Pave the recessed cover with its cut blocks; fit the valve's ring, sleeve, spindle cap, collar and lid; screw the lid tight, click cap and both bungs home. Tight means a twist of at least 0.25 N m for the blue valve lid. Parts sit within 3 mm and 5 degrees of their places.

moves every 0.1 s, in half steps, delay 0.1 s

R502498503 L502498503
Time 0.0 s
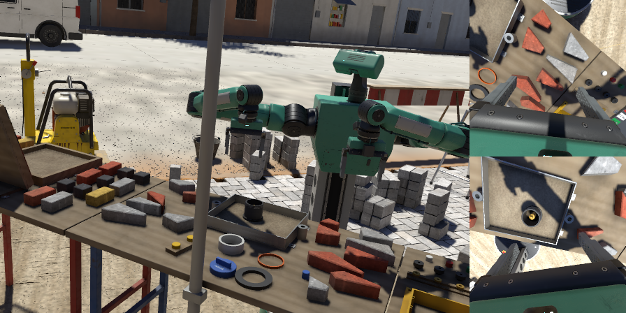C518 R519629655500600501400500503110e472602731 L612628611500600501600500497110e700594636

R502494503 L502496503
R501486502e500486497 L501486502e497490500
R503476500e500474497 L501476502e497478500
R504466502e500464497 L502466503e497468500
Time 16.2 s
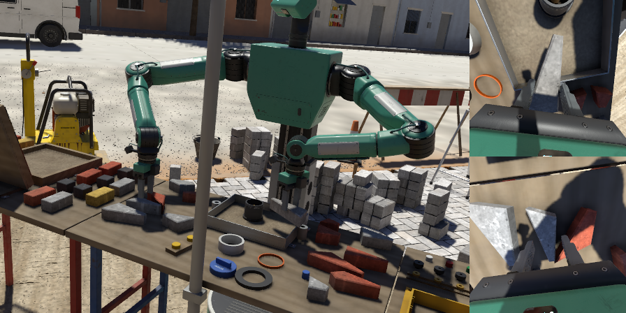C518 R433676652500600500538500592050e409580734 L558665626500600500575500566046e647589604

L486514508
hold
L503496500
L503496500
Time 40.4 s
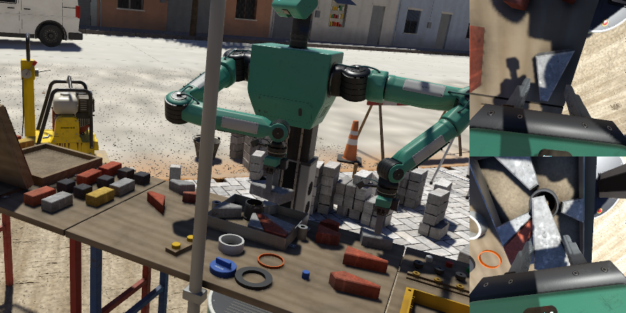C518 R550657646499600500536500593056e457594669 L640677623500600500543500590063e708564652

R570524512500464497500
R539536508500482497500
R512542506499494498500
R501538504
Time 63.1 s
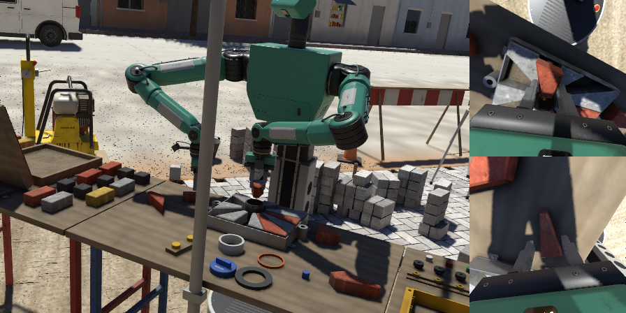C518 R477676683500600500496500600050e409582733 L535666668500600500598500482036e595586601

L503506500
hold
hold
R502514503 L504512502500500503500
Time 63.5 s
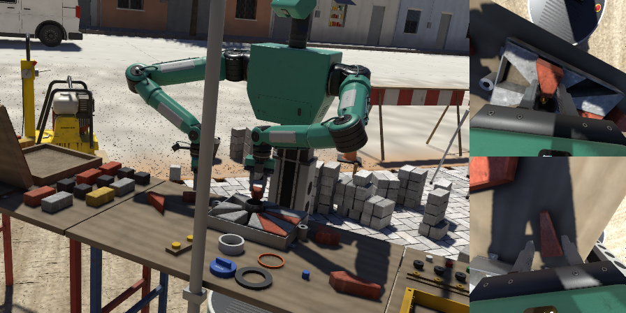C518 R477676683500600500496500600050e409582733 L535668668500600500598500482036e595588602

R504530502 L506526501
R504532502 L504534499500502503500
R502524499 L503534500
R503512500 L502526503
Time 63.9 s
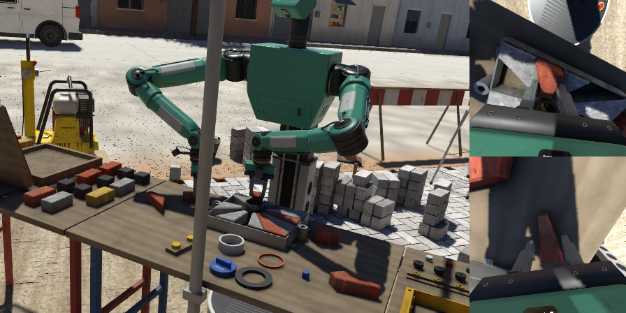C518 R477682683500600500496500600050e410585733 L536675668498600500598502481036e596591603

R501502502500500500474 L502516503
L504508502
hold
hold
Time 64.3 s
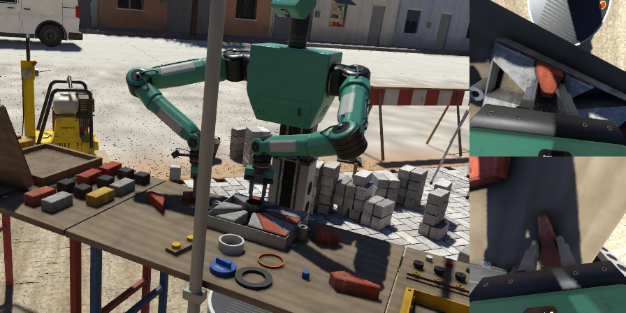C518 R477683683500600500496500600033e410586732 L536678669498600499598502481036e596594603

L503498500500500500510
L501498502500500500509
hold
hold
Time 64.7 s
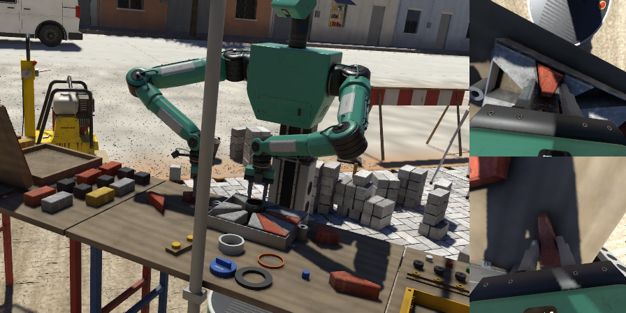C518 R477683683500600500496500600033e410586732 L536678669498600500598502481045e596594603

R503494500 L503496500
R503476500e498484497 L504478499500500497500
R503454500 L509458498500498497500
R504432499 L523454487500494500500
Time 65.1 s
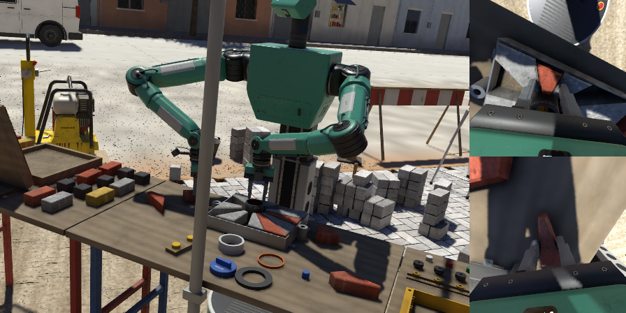C518 R477680683500600500496500600033e410584732 L536675668500600500598500481045e596592603

R508422497 L544462472500484500500
R521432484500510500500 L572476450500466500500
R535450466500524500500 L593490434500452500525
R553464444500546500500e519506423 L603500427500440500500e649484495
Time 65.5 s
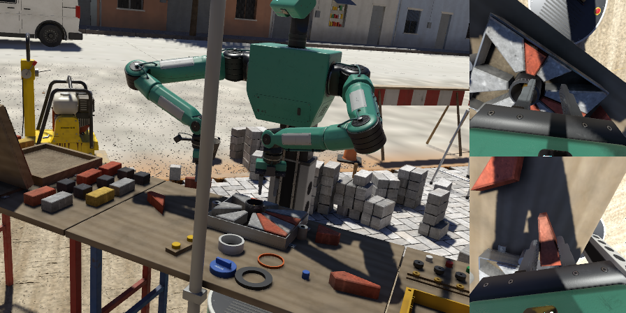C518 R479666680500600500502500600033e408578733 L547668660500600500600500500045e609587599

R565474430500568500500e530518404 L603504427500432500500e653486509
R567482429500578500500e537530407 L601506428500430500500e654484524
R563486434500580500500e541534419 L601506428500428500500e649480535
R560490440499580498500e541532429 L601506431500430500500e641476546
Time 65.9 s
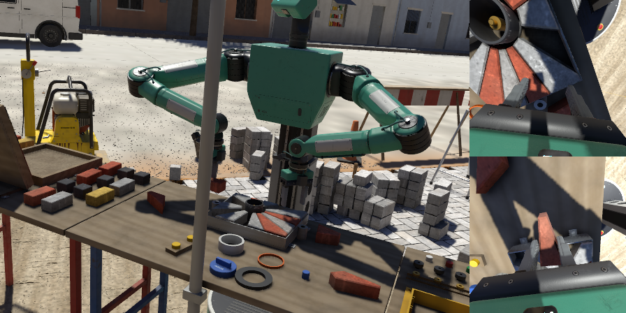C518 R491661667499600500544500590033e414582714 L567669645500600500590500544070e643583601

R558492441499582498500e542532433 L600508429500434500500e632474555
R557490439497582500500e546532435 L596512432500440500500e613476560
R557490439498580501500e550532440 L588518438500450500500e588480553
R557492436500582500500e556530438 L563524454499468498500
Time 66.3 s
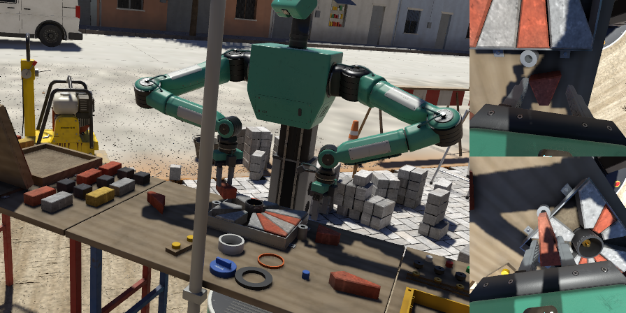C518 R506659652500600500591500541033e424589699 L591672628500600501553500585070e672578613

R560492434499582498500 L536526475499484498500
R562496430497578500500 L514516489
R562504430497570500500
R550518447497548500500
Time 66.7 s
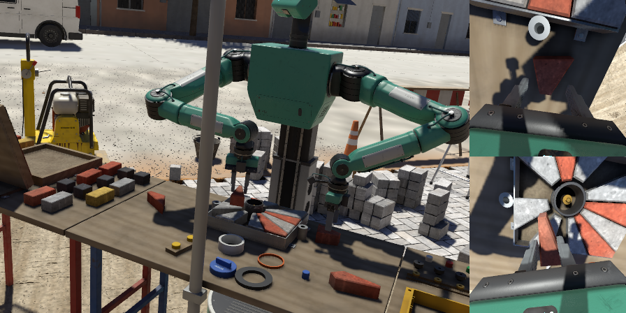C518 R520659636500600501598500482033e437596686 L598677622500600500543500590070e680577619

R533528467498526501500
R515536486500512500500
R502536499
R498522504
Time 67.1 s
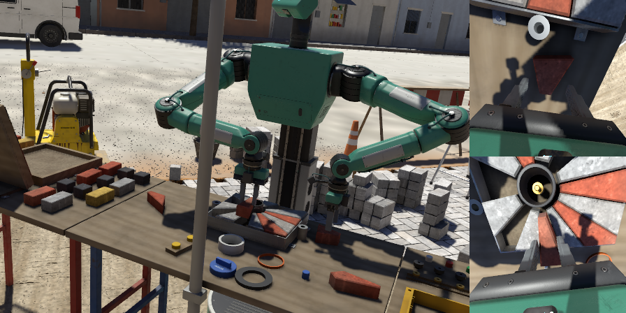C518 R526666629500600501593501464033e447602680 L598677622500600500543500590070e680577619

hold
hold
hold
hold
